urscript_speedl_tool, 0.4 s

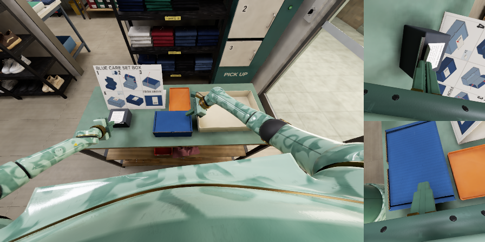R 36 617 400, -64 77 -1, -3 -1 100, 0. L -419 639 349, -4 68 73, -3 -73 68, 0. Base. Camera 1546, 0 87 49, 100 0 0

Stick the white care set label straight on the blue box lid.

speedl(in_tool([0.000, 0.000, 0.000, 0.00, 0.00, 0.00]), a=5) # right
rq_move(255) # right
speedl(in_tool([-0.001, 0.091, -0.056, 0.00, 0.00, 0.00]), a=5) # left
rq_move(255) # left
set_base([0.000, 0.000, -0.002])
